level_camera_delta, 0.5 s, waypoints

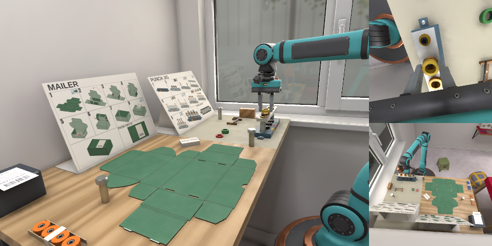R 333 224 948, 0 100 0, -87 0 50, 32. Camera 331, -2 27 96, 100 7 0

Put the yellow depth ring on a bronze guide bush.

R499503500500500500515
